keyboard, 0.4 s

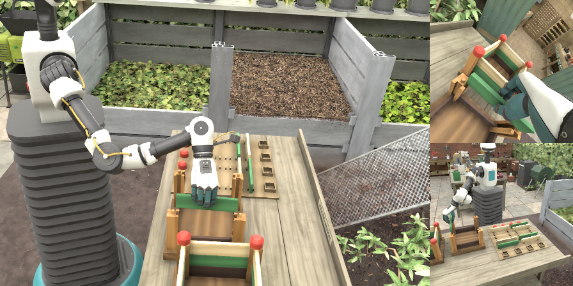R 25 805 945, 0 100 0, 16 0 -99, 7, tips 15 34 125, 21 57 127, 4 55 126, -13 51 122, -27 51 109. Base. Camera 1045, 3 53 85, 100 -5 0

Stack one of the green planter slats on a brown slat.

> a1 f12 s3 i2 q1 l1 x7
